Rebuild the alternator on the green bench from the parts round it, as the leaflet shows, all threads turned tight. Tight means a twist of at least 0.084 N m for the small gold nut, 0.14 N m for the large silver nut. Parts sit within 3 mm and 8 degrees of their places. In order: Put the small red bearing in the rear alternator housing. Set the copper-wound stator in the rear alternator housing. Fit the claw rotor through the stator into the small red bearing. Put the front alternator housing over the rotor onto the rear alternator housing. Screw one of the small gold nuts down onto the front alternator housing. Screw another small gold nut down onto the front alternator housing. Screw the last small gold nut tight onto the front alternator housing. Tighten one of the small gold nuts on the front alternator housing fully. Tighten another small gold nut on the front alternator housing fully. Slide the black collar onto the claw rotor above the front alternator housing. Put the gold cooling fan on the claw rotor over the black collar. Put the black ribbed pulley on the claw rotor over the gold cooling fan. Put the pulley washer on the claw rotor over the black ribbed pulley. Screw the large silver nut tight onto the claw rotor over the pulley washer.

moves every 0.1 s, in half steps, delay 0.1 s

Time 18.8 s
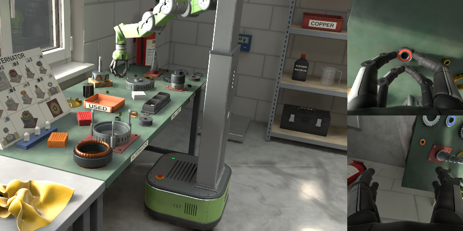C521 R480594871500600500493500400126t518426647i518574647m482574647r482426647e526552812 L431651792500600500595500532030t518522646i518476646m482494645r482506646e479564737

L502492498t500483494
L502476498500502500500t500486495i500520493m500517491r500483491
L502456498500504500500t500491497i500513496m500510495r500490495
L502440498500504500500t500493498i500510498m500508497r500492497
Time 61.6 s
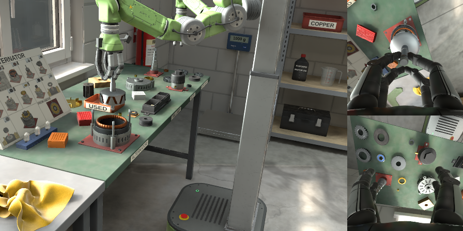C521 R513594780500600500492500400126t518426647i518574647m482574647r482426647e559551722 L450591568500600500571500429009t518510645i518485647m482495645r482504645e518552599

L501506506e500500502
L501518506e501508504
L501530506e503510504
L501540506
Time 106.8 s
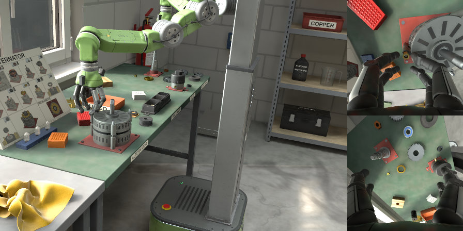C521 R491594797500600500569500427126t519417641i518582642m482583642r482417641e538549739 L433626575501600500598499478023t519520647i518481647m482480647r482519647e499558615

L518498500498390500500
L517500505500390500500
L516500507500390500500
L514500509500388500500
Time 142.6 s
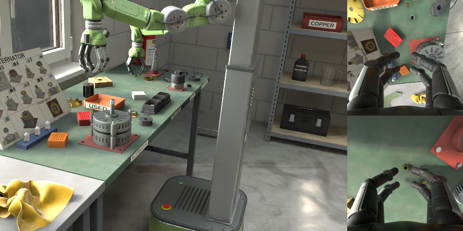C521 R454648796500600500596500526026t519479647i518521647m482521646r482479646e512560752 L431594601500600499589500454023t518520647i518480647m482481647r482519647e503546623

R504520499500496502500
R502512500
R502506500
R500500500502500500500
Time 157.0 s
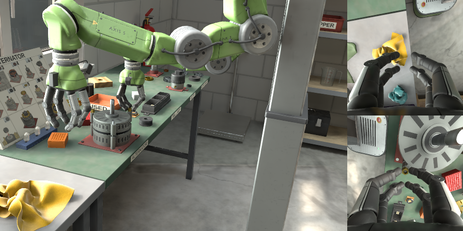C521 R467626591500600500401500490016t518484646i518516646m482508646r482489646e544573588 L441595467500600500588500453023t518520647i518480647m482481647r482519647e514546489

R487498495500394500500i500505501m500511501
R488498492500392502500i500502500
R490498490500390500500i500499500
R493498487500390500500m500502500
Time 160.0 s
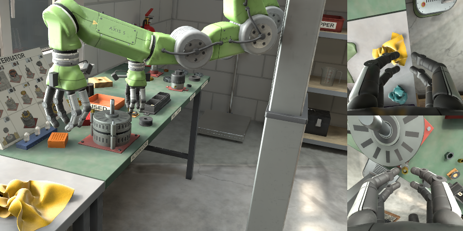C521 R472626588500600501467500594021t518482646i518519646m482519646r482481646e549560588 L441595467500600500588500453023t518520647i518480647m482481647r482519647e514546489

Rt500504500i500496500m500495500
Rt500504500i500496500m500495500r500504500
Ri500496500m500495500
Rt500501500i500496500m500495500r500504500
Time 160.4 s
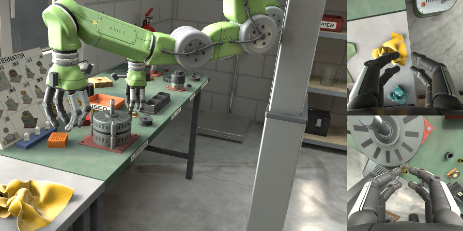C521 R472626588500600501467500594012t518487646i518514646m482513647r482486646e549560588 L441595467500600500588500453023t518520647i518480647m482481647r482519647e514546489

Rt500499500i500500501m500495500r500504500
Rm500495500
Ri500501500m500495500r500504501
Rr500504500
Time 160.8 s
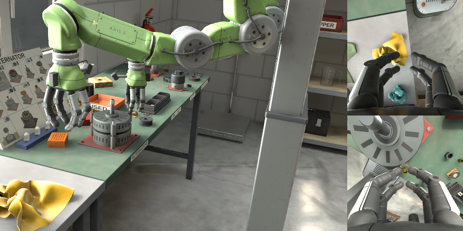C521 R472626588500600501467499594013t518486646i518514647m482507647r482490646e549560588 L441595467500600500588500453023t518520647i518480647m482481647r482519647e514546489

Ri500500499r500504500
Ri500497499r500501499
Rt500506498i500490496m500491496r500508496
Rt500511496i500483494m500484492r500515493
Rt500513494i500479491m500480489r500520490
R504498499500504500500
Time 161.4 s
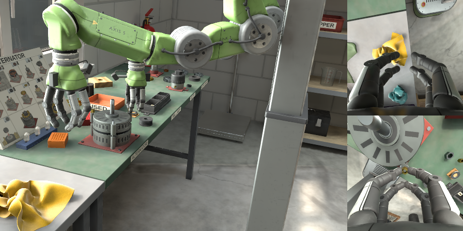C521 R472626588500600501467499594008t518488646i518512646m482504646r482493646e549560588 L441595467500600500588499453023t518520647i518480647m482481647r482519647e514546489

R503498495500528500500t500513495
R504498491498558500500t500512495
R504498487498584500500
R501498484500602500500
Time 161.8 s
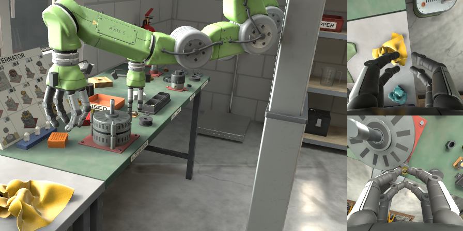C521 R472626586500600500506500600008t518488646i518512646m482504646r482493646e549561588 L441595467500600500588500453023t518520647i518480647m482481647r482519647e514546489

R496498482500612500500
R493498485500614502500
R491498487500612502500
R488498490500612500500
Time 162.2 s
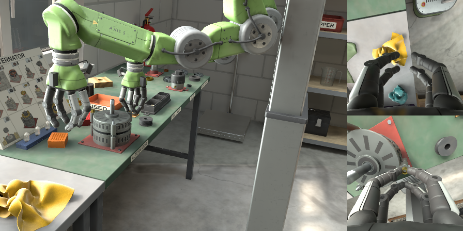C521 R471626583500600501579500561008t518488646i518511646m482504646r482493646e548565587 L441595467500600500588500453023t518520647i518480647m482481647r482519647e514546489

R486498493498614500500
R485498497500612500500
R486498501500612500500
R487498505500614500500
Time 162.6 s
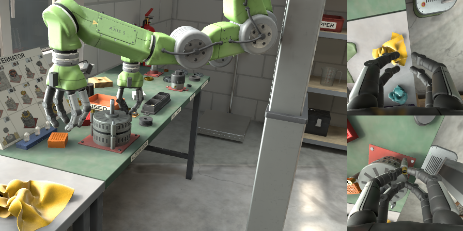C521 R467626582500600500598500480008t518488646i518511646m482504646r482493646e544567587 L441595467500600500588500453023t518520647i518480647m482481647r482519647e514546489

R487498509500614500500
R488498511500612500500
R493498514500612500500
R495498515500612500500
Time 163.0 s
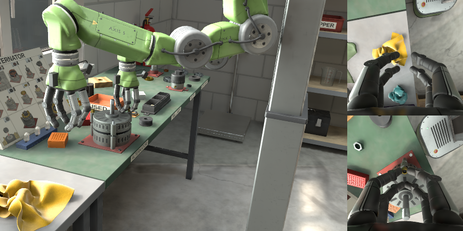C521 R464626584500600500549500413008t518488646i518511646m482504646r482493646e541570587 L441595467500600500588500453023t518520647i518480647m482481647r482519647e514546489

R499498516500614500500
R502498518500612500500
R506498517500612500500
R509498516500612500500
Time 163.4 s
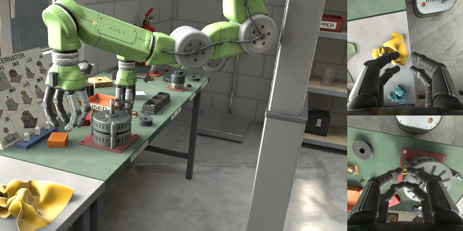C521 R464626588500600500466500406008t518488646i518511646m482504646r482493646e540572588 L441595467500600500588499453023t518520647i518480647m482481647r482519647e514546489

R513498514500612500500
R516498511500614500500
R518498509500614500500
R520498506500608498500
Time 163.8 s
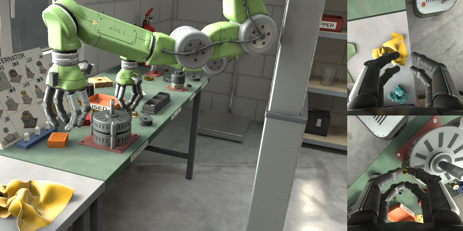C521 R466626591500600500406500465008t518488646i518511646m482504646r482493646e543575588 L441595467500600500588499453023t518520647i518480647m482481647r482519647e514546489

R517498503500592498500
R514498499500572500500
R510498498500540500500
hold
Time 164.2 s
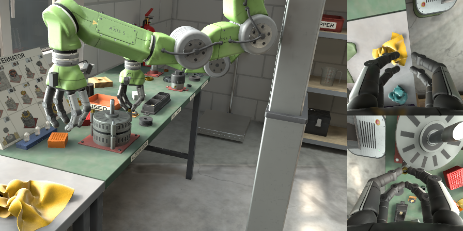C521 R469626591500600500402500518008t518488646i518512647m482504646r482493646e545577588 L441595467500600500588500453023t518520647i518480647m482481647r482519647e514546489

hold
Rt500509496i500485493m500485492r500514493
Rt500503499i500495498m500495498r500505498
R502498500500494500500t500499500i500501500m500501500r500499500
R500498500500486500500i500501500m500501500r500499500
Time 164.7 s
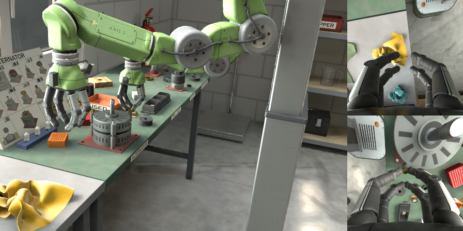C521 R469626591500600500401500517010t518487646i518513647m482505647r482492646e544576588 L441595467500600500588500453023t518520647i518480647m482481647r482519647e514546489

R496498501500456500500t500498500i500501500m500502500r500498500
R492498500500426500500t500497500i500502500m500502500r500498500
R487500496500406500500t500494500i500505500m500507500r500493500
R487500495498394500500t500494500i500506499m500513500r500491500
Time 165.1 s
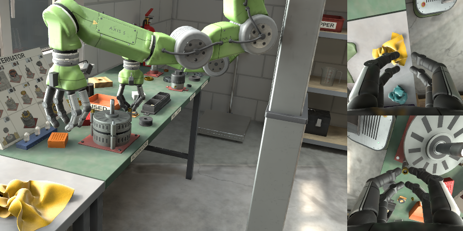C521 R466626590500600500405501468017t518484646i518516647m482508647r482489646e542575588 L441595467500600500588500453023t518520647i518480647m482481647r482519647e514546489

R488498492498390500500t500497500i500504499r500492500
R490498490500390502500
R493498487500392502500r500497500
R497498484500390500500
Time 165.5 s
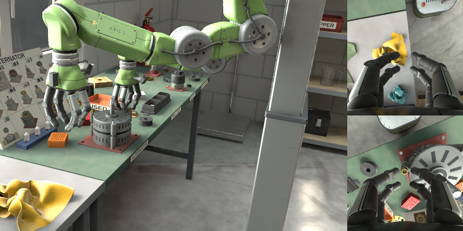C521 R464626588500600500460500408024t518480646i518520646m482519647r482482646e540573588 L441595467500600500588500453023t518520647i518480647m482481647r482519647e514546489

R501500484500390500500
R503500485500390500500
R505498485500390500500
R509498486500390500500
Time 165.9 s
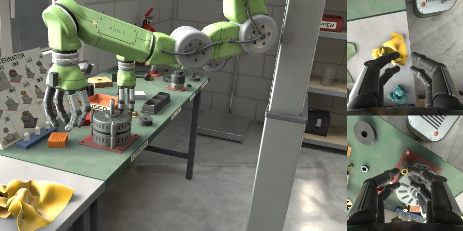C521 R464626584501600500542500409024t518480646i518520646m482519647r482481646e540571587 L441595467500600500588499453023t518520647i518480647m482481647r482519647e514546489

R514498487500390500500
R516498491500390500500
R517500494500390502500
R518500496498390500500
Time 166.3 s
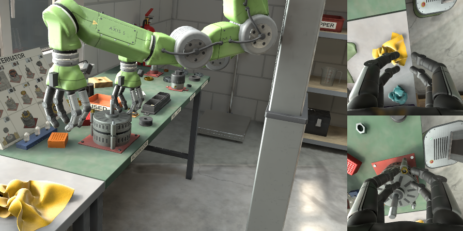C521 R467626582500600501596500470024t518480646i518520646m482519647r482481646e543569587 L441595467500600500588500453023t518520647i518480647m482481647r482519647e514546489

R518500500500390500500
R519498504500390500500
R518498507500390500500
R514498509500390500500
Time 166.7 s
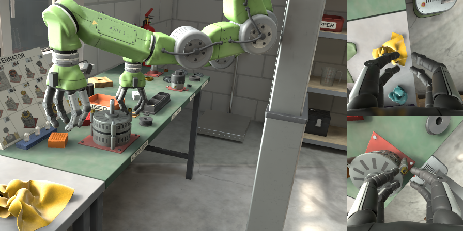C521 R470626583500600500586500551024t518481646i518520646m482519647r482481646e547567587 L441595467500600500588499453023t518520647i518480647m482481647r482519647e514546489

R513500512500390500500
R511500514500390500500
R507500517500390500500
R504498518500394500500
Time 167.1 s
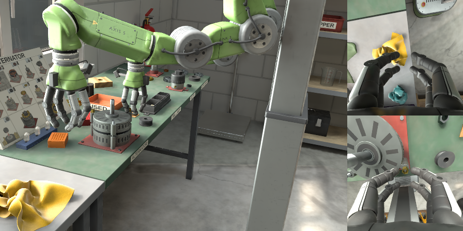C521 R472626585500600500519500598024t518481646i518520646m482519647r482481646e549565587 L441595467500600500588500453023t518520647i518480647m482481647r482519647e514546489

R503498514500410500500
R500498510500430500500
R501500506500460500500e498484500 Le500502500
hold
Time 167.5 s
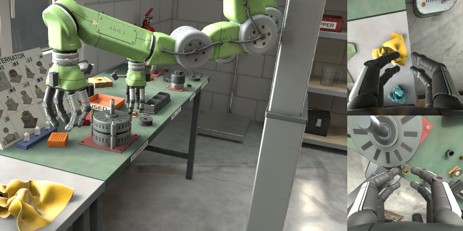C521 R472626588500600500467500594024t518481646i518520646m482519647r482481646e549562588 L441594467500600500588500453023t518520647i518480647m482481647r482519647e514546489

hold
hold
R502498502t500503500i500498500m500497500r500502500
Rt500505500i500496500m500495500r500504500
Rm500495500
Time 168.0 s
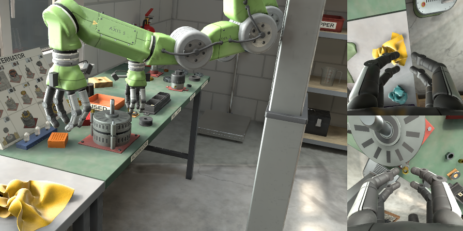C521 R472626588500600500466500594021t518482646i518519646m482518647r482481646e549562588 L441595467500600500588499453023t518520647i518480647m482481647r482519647e514546489

Rt500505500i500496500m500495500r500504500
Rt500505500i500496500m500495500r500504500
Rt500505500i500496500m500495500r500504500
Rt501500500i500496500m500495500r500504500
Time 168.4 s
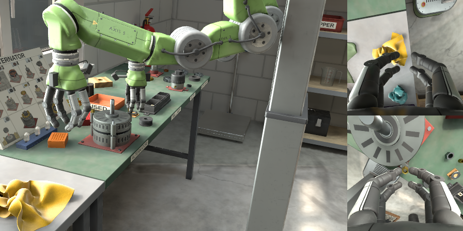C521 R472626588500600500466500594011t518487647i518515646m482512647r482486646e549562588 L441595467500600500588500453023t518520647i518480647m482481647r482519647e514546489

Ri500501500m500495500r500504500
Rm500495500r500504501
Ri500501500m500495500r500504501
Rr500505500
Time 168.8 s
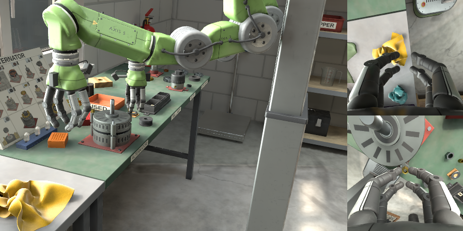C521 R472626588500600500466500594013t519487647i518515647m482507647r482490647e549562588 L441595467500600500588500453023t518520647i518480647m482481647r482519647e514546489

Rt500502499i500498499m500498499r500502499
Rt500507498i500491497m500491496r500509496
Rt500512495i500484493m500484491r500515492
R502498500500504500500t500514494i500481492m500481489r500519490
R501498496500528500500
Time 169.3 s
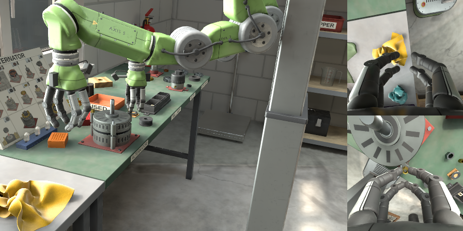C521 R472626588500600500467500595008t519489646i518513646m482504646r482493646e549562588 L441595467500600500588500453023t518520647i518480647m482481647r482519647e514546489

R502498491498558502500i500481492m500481490r500519490
R502498487500584502500
R499498486500604500500t500513494
R495498487500612500500
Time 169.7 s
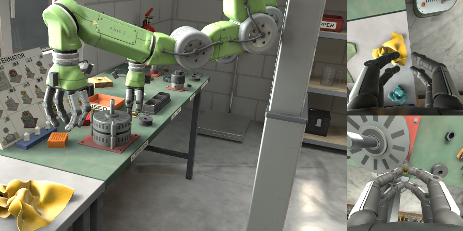C521 R472626585500600500526500596008t519489646i518512646m482504646r482493646e549564587 L441594467500600500588500453023t518520647i518480647m482481647r482519647e514546489

R491498487500612500500
R490498490500612502500
R488498492500612502500
R487498496500614500500
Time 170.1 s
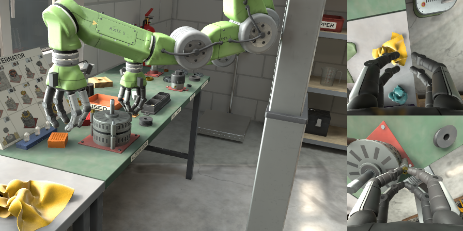C521 R470626582500600501590500544008t519489646i518512646m482504646r482493646e547567587 L441595467500600500588500453023t518520647i518480647m482481647r482519647e514546489

R485498499500614500500
R484498503500612500500
R487498507500612500500
R488498511500614500500
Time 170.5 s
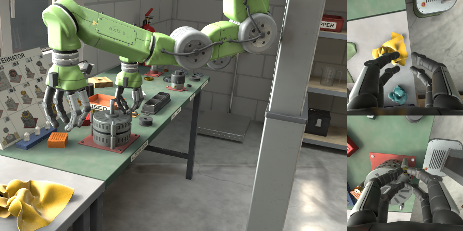C521 R466626582501600500592500460008t519489646i518512646m482504646r482493646e542569587 L441595467500600500588500453023t518520647i518480647m482481647r482519647e514546489

R491498514500614500500
R493498516500612500500
R497498517500612500500
R502498518500612500500
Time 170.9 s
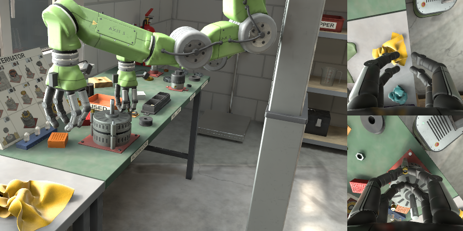C521 R463626585501600500530500405008t519489646i518513646m482504646r482493646e540571587 L441595467500600500588499453023t518520647i518480647m482481647r482519647e514546489

R504498518500612500500
R508498519500614500500
R511498516500614500500
R513498514500612500500
